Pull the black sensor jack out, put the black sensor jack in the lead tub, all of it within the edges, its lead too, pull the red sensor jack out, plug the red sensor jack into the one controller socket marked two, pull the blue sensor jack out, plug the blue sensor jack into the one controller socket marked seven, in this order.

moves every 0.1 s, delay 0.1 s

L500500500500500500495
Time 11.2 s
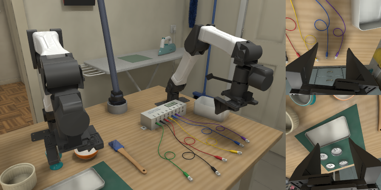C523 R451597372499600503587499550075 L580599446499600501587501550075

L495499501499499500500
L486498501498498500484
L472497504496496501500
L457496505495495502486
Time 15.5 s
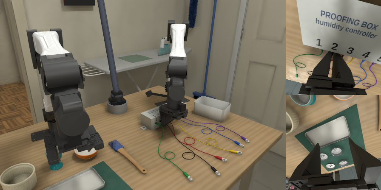C523 R451597372499600503587499550075 L519618449492598480573519566007

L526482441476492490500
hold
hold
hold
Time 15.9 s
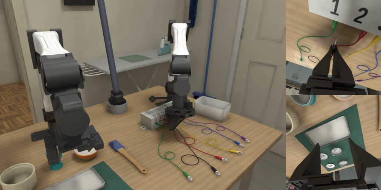C523 R451597372499600503587499550075 L525615436502593463571525566008

hold
L506483483492498503500
L510472475488496507500
L514461468485494509500
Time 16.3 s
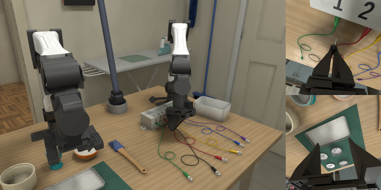C523 R451597372499600503587499550075 L527613434500591459569529566007

L514456466484493509500
L516450463484492508500
L517445462484491508500
L518443462484491507500
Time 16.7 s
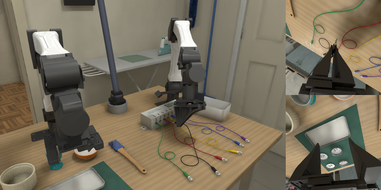C523 R451597372499600503587499550075 L532598422496582443559548565007

L518444463484491507500
L518447464485491507500
L518448464485491506500
L518449466485492505500
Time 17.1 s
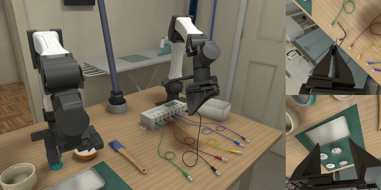C523 R451597372499600503587499550075 L540577408497568427547566559007

L517447468485493505500
L516446470485494504500
L515445472484495503500
L513445475483496503500
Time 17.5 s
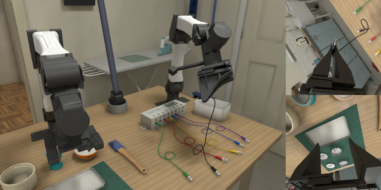C523 R451597372499600503587499550075 L546557397501553415538578550007

L512445478483497503500
L510446482484499502500
L508446485484500501500
L506445489484501501500
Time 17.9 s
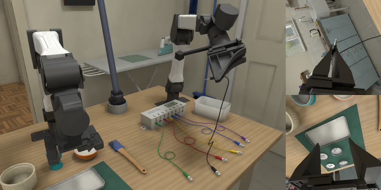C523 R451597372499600503587499550075 L550537390503535406535587533007

L504445494484501501500
L504449502486498501500
L504457510490495500500
L506464520492491500500
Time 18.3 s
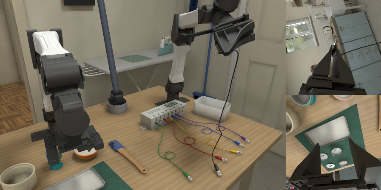C523 R451597372499600503587499550075 L551519389504518402534592518007

L508464530492489499500
L508464541495487499500
L509467548498486499500
L510475553501486499500
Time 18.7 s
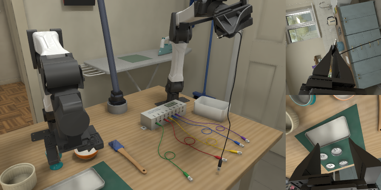C523 R451597372499600503587499550075 L555508400519512403533593518007

L511480558502487499500
L512484565504488499500
L516485574504488500500
L518485579505486500500
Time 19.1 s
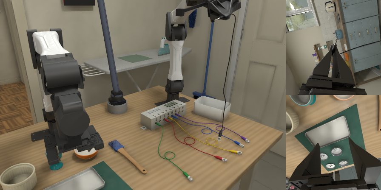C523 R451597372499600503587499550075 L559501423535516408530591528007

L517483581504485499500
L516486578503484499500
L515493572503484499500
L514498563503483500500
